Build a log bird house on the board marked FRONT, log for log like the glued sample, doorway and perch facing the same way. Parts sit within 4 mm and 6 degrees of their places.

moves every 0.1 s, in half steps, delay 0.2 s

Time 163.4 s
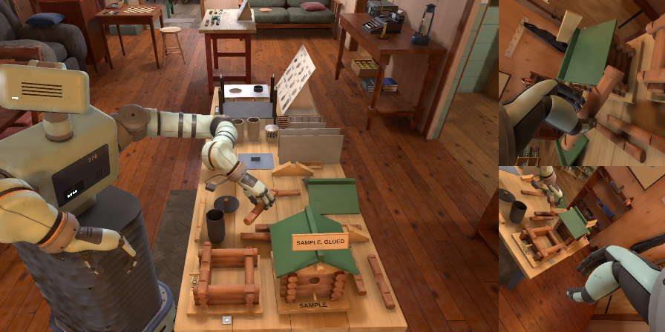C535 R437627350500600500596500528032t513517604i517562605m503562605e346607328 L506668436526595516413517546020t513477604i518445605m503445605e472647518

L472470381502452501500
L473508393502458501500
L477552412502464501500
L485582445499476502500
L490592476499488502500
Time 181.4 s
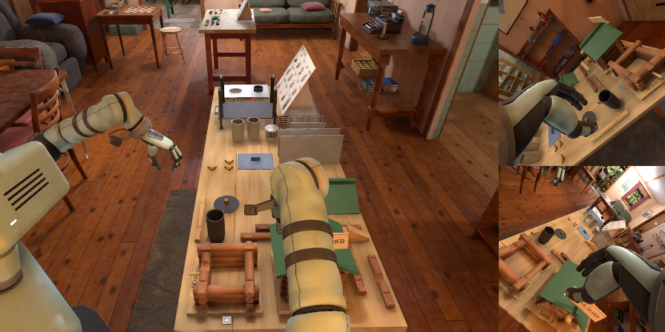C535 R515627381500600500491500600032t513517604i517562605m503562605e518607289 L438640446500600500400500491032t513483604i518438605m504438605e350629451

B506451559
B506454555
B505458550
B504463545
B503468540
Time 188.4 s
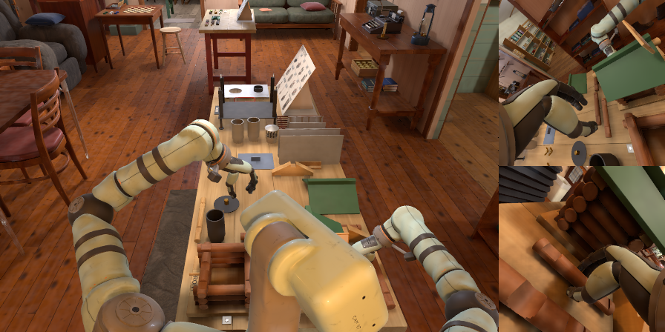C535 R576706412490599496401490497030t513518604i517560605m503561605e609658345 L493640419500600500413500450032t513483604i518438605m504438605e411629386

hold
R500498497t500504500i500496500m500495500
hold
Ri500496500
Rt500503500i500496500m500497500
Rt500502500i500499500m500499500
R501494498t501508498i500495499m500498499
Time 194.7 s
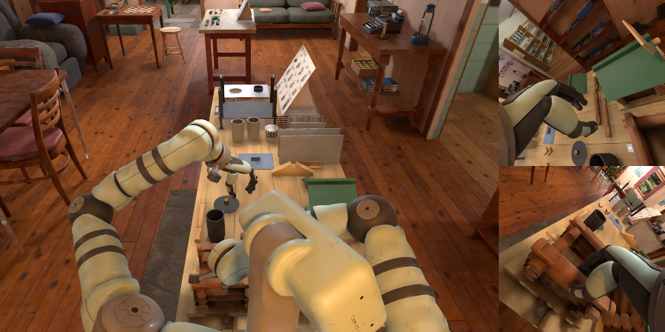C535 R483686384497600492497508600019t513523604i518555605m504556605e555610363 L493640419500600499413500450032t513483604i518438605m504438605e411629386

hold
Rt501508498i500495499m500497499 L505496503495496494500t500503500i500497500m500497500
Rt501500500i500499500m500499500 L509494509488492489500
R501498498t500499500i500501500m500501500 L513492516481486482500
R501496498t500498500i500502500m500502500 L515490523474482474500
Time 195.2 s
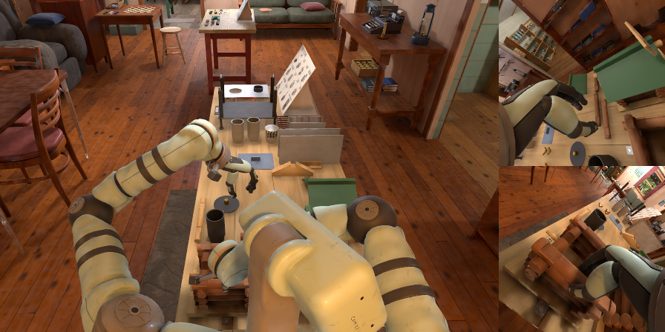C535 R484687384496600492497508600020t513523604i518556605m504556605e555611363 L494639420505600495415501448036t513484604i518436605m504436605e412630386

R501488496t500498500i500503500m500503500 L516490526470478469500
R502476497t500498500i500503500m500503500 L517490527469476468500
R504460498500498500500t500497500i500503500m500504500 L519492526469478468500
R511446498500496500500t500497500 L519492526469478468500
R532426500500488500500t500497500i500502500 L519492528469476468500
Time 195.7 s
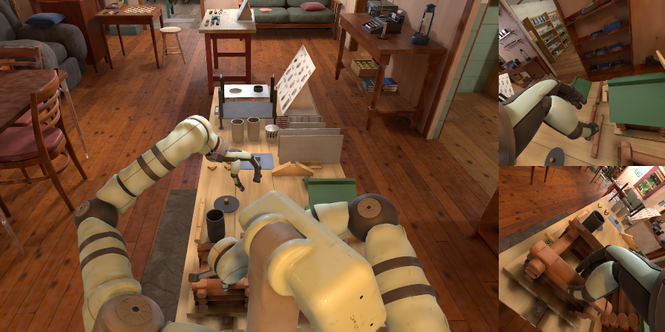C535 R484683384497600492496508600026t513520604i518559605m504559605e555609362 L498638426531591474426506433038t513486604i518435605m504435605e413633387

R552408503502478501500i500502500 L520492527469476468500
R568400504502472501500 L520492524470476469500
R577398506500470500500 L520494524469476468500
R579400507501468498500 L520494524469478468500
R579400507503468500500 L519494526469478468500
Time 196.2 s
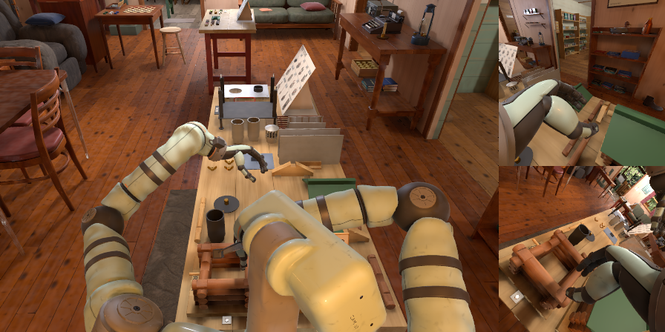C535 R496661385497600493479507598032t513517604i518562605m504562605e572599358 L504635434563567460445502417038t513486604i518435605m504435605e415640388

R581400506502466501500 L520494524469476468500
R584402506500464500500 L520494524469476468500
R590410508500462500500 L521494522469476468500
R599422509502460501500 L519494521470478469500
R611442510503456500500 L519496518472480470500
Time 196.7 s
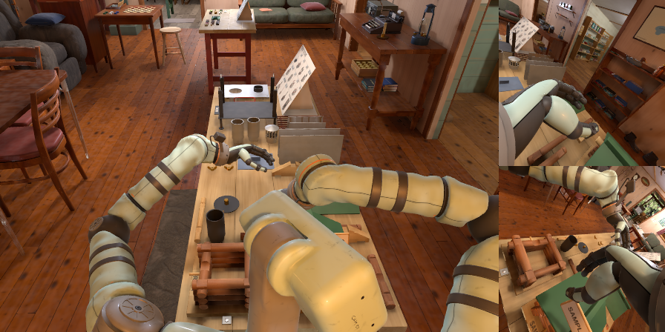C535 R520633388499600494446504584032t513517604i518562605m504562605e603597345 L511633442588527462464487407038t513486604i518435605m504435605e417649388

R618462510503452500500 L518494516476482475500
R621492513500450500500 L513494512481486482500
R620520512500450500500 L508496506488490486500
R612546511502454501500 L504498501
R605566511503458500500 L501496498
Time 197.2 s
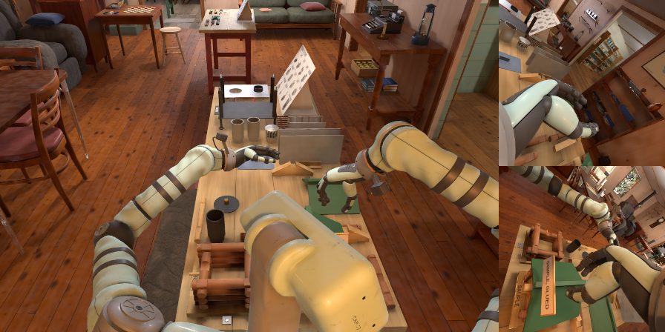C535 R548626391500600496417502556032t513517604i518562605m504562605e617606336 L515632447596502472473475407038t513486604i518435605m504435605e418652387

R599578509501460498500
R593584507501462498500
R587588508500464500500
R581594506500466500500
R567604506501472498500
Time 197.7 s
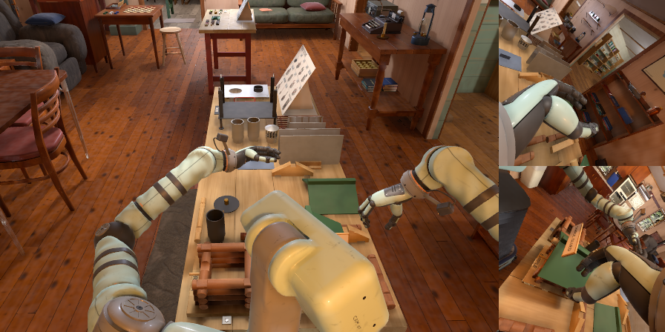C535 R576645394500600499402500521032t513517604i518562605m504562605e627623329 L515632447596500473474474407038t513486604i518435605m504435605e418653387

R551614504501478498500
R536620501501484498500
R524618500501490498500
R513610499501494498500
R505598496
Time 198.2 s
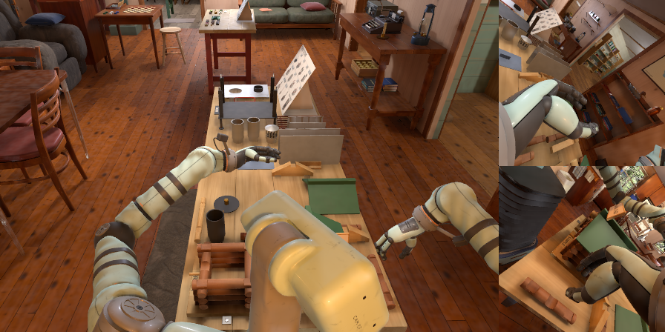C535 R591676395500600500400500499032t513517604i518562605m504562605e628639328 L515632447596500473474474407038t513486604i518435605m504435605e418652387

R502572497
R501548498
R498524499
hold
hold
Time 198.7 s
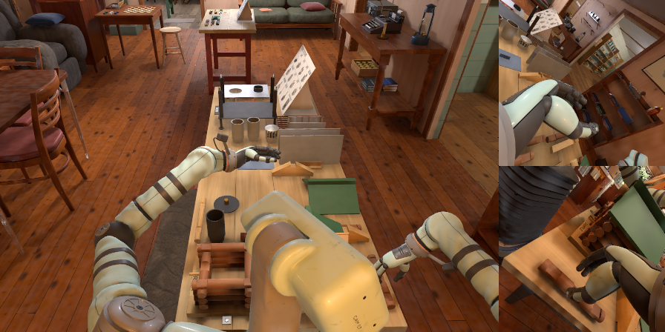C535 R592697396500600500400500497032t513517604i518562605m504562605e627652327 L515632447596500473474474407038t513486604i518435605m504435605e418652387

R500496497
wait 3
L501496496
hold
hold
R497496498
hold
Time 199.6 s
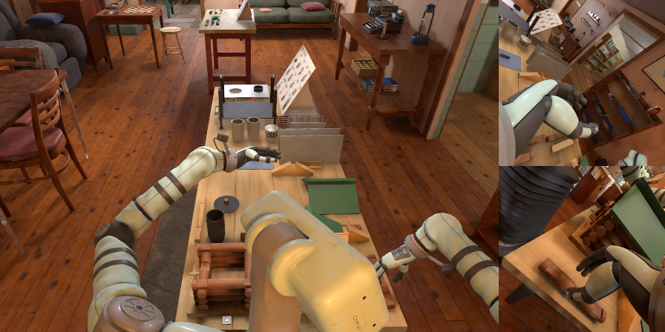C535 R592697396500600500400500497032t513517604i518562605m504562605e627652327 L516632447596500473474474407038t513486604i518435605m504435605e418652387

R500502497
R500516497
R498526499499500502500
R498530499
R498526499
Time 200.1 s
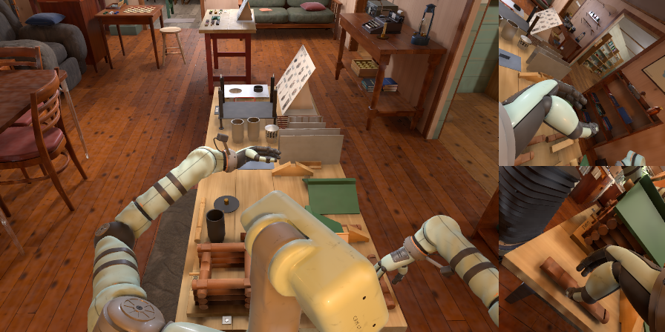C535 R592700395500600500400500497032t513517604i518562605m504562605e626653327 L516631447596500473474474407038t513486604i518435605m504435605e418652387

R500518497
R500510497
hold
hold
hold
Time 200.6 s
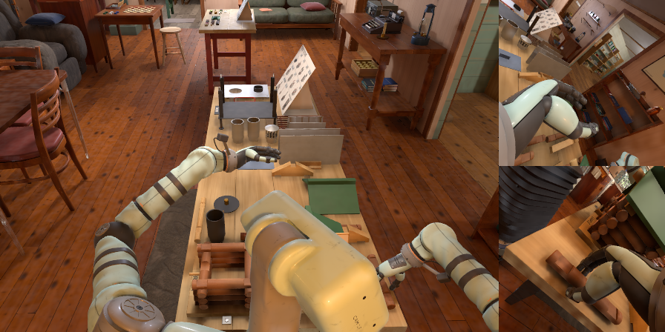C535 R592706396499600500400499497032t513517604i518562605m504562605e625657327 L516631447596500473474474407038t513486604i518435605m504435605e418652387

Rt500505500i500496500m500495500 L517498493
R500498497 L538498488
Ri500496500 L554496482498498499500
Rt500504500i500496500m500496500 L563496481
Rt500499500i499500500m499500500 L554496482
Rt500509498i499495499m500497499 L539496486
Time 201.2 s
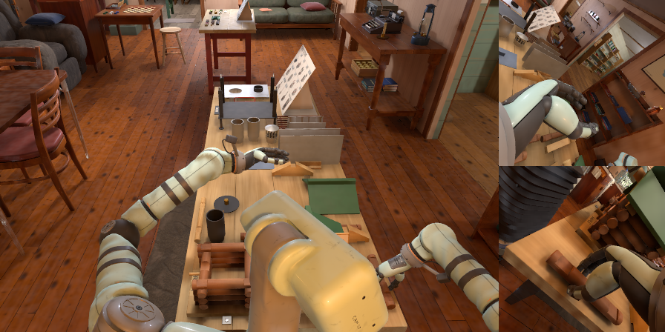C535 R592706396500600500400500497024t513521604i518558605m504557605e625657327 L523632445596500474474474407038t513486604i518435605m504435605e422652389

Rt501519494i499489497m500494498 L519498491
R497492498t502525491i500484495m500492497
R496474499499502502500m500492497
R492450504497504505500t502523491i500484494m500490496
R484430516486516512500
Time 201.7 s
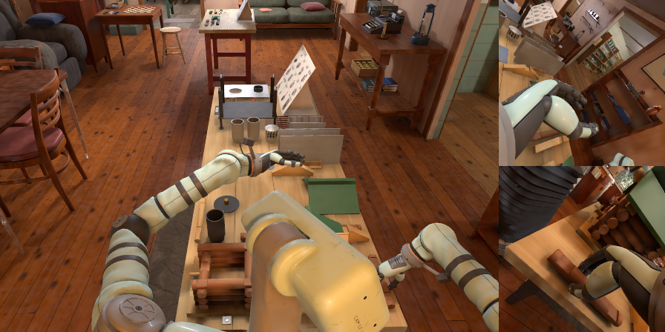C535 R592706396500600500400500497019t513524604i517556605m503556605e625657327 L532632443597500474475474407038t513486604i518435605m504435605e427650391

R475416529478526521500t502521492i499485495m501491497 L500496497
R468412534474532526500t502520493i499487496
R467412536473534527500t502519493
R466412534473534527500t502518494i499488496m500493497e472490536
R467414533473534527500t501517495i499489497m500493498e468506534
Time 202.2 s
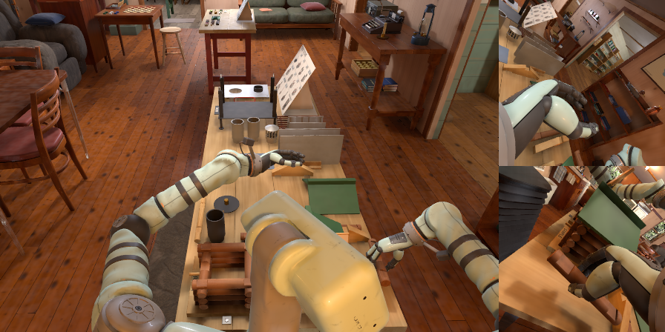C535 R587688401484598486402486516019t513524604i518555605m504556605e623649333 L532632443597500474475474407038t513486604i518435605m504435605e427650391

R467416533472536529500t501516495e468512531
R467420533472536529500i500490497m500494498e469514530
R467422533473534527500t501515495e471514526
R468426531473534527500t501514496i500491498e471516524
R468430531472536529500e473514520
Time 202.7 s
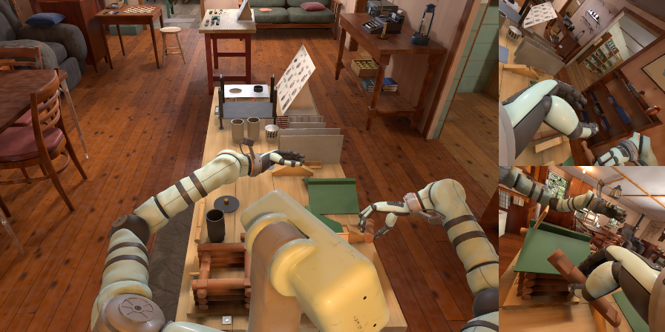C535 R577664411452583472419472552019t513524604i517555605m504556605e616649341 L532632443597500474475474407038t513486604i518435605m504435605e427650391

R466432530472536529500e477512515
R465436529472536529500t501514496i499492497m500495498e484510513
R466440530473536527500t501513496
R466444530473536527500i500493498
R465448529472536529500
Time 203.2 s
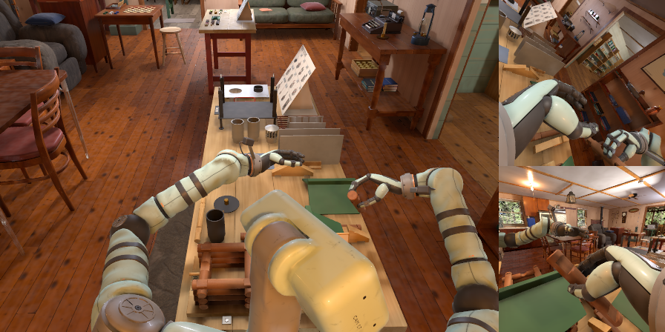C535 R567645420424559473449473582019t513523604i518555605m504555605e611652345 L532632443597500474475474407038t513486604i518435605m504435605e427650391

R465450529472536529500t501516495i500490497m500494498
R465452529473536527500t501517495
R465456529473536527500t501518495i499489497m500493498
R465458529473536527500
R463460528473536527500
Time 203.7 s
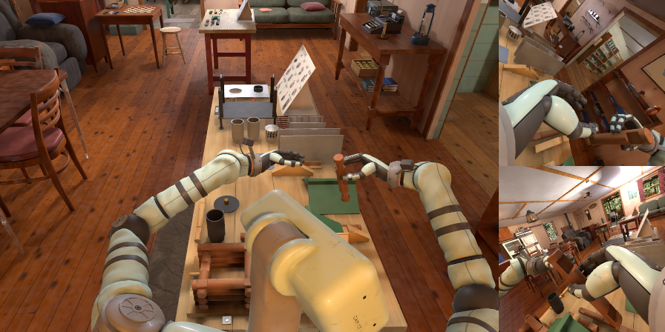C535 R557630430406531489485489598019t513523604i517555605m503555605e611652345 L532632443597500474475474407038t513486604i518435605m504435605e427650391

R461460527473536527500t501516495
R465464524475532524500t501515495i500490497m501494498
R470474521478528521500t501513496i500491497
R478492514484522516500t500512497i500492498
R485506507490514510500i500493498m500495498
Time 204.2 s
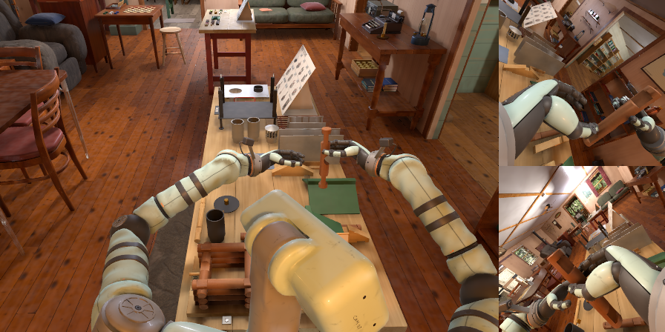C535 R547618440402505518518518597019t513523604i517555605m503555605e612642347 L532632443597500474475474407038t513486604i518435605m504435605e427650391

R494506501
hold
R500498497500502500500
hold
hold
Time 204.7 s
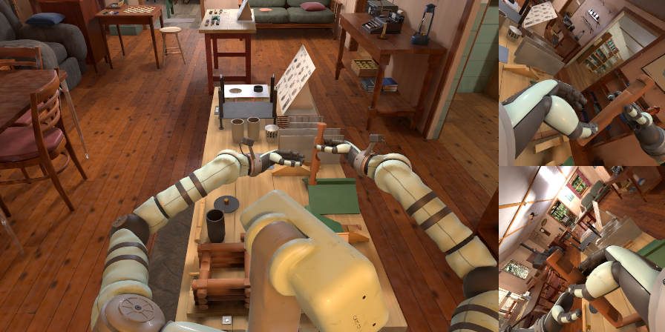C535 R544619442403499526525525593020t513523604i517555605m504555605e612640347 L532632443597500474475474407038t513486604i518435605m504435605e427650391

hold
hold
L512496494501506498500
L525496489500510497500
L535496486498510499500
L538496485500508500500
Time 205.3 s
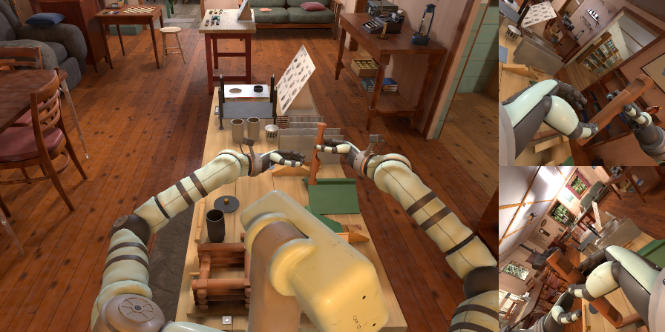C535 R544619442404499527526525593020t513523604i517555605m503555605e613640347 L534632442596499471472474408038t513486604i518435605m504435605e429651392

L530494485
L520496490
L507496493
hold
L500496497
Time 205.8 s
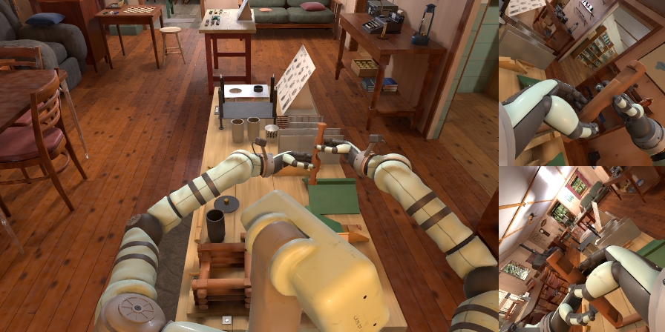C535 R544619442404499527526525593020t513523604i517555605m503555605e613640347 L541631439594499467468474409038t513486604i518435605m504435605e434651393

hold
Lt500498500i500502500m500503500
Lt500492500i500507500m500508500
Lt500499500i500501500m500501500
Lt500494500i500503500m500501500
Lt500499500i500502500m500503500
